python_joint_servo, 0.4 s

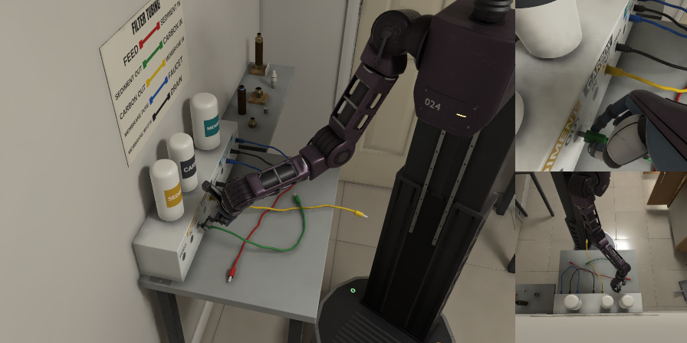R joints 15 10 20 67 -25 -75 152, 440 -426 897, 58 -30 -76, -79 -43 -43, 2, tips 11 30 103, 19 51 105, 6 38 53, -9 37 47, -18 35 43. Torso joints 898. Base. Camera 984 239 1851, -56 -49 -67, -66 75 0
arm.servo_j([0.264, 0.170, 0.340, 1.163, -0.437, -1.310, 2.659])
arm.gripper.move(0.002)
arm.move_thumb(0.011, 0.030, 0.103)
arm.move_index(0.019, 0.051, 0.105)
arm.move_middle(0.006, 0.038, 0.053)
arm.move_ring(-0.009, 0.037, 0.047)
arm.move_little(-0.018, 0.035, 0.043)
torso.move(0.898)
base.move(0.000, 0.000, 0.000)

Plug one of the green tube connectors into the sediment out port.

arm.servo_j([0.275, 0.175, 0.340, 1.147, -0.441, -1.298, 2.664])
arm.gripper.move(0.000)
arm.move_thumb(0.019, 0.053, 0.093)
arm.move_index(0.018, 0.026, 0.093)
arm.move_ring(-0.009, 0.036, 0.047)
